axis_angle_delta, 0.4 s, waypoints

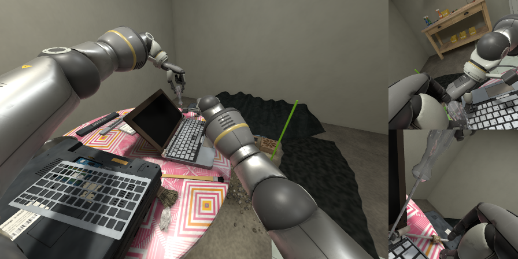R 916 237 67, 33 28 -90, 85 34 41, 7, tips 13 25 105, 13 53 106, 6 37 62, -8 34 55, -18 33 50. L 863 303 186, -18 -20 -96, -43 89 -11, 7, tips 13 -25 104, 13 -51 105, 5 -38 52, -9 -36 47, -18 -35 43. Camera 412 35 387, 72 32 -61, 40 -91 0

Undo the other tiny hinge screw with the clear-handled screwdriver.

right position: 0.0 0.0 0.0; gripper: 0.7; thumb: 0.0 0.1 0.0; index: 0.0 0.0 0.0; middle: 0.0 0.0 0.0; little: 0.0 0.0 0.0
left position: 0.0 -0.1 -0.1; rotation: 0.26 0.24 -0.93 1.5; gripper: 0.0; thumb: 0.0 -1.8 -0.6; index: 0.3 1.7 -0.7; middle: 0.0 0.0 0.0; ring: 0.0 0.1 0.0; little: 0.1 0.1 0.1
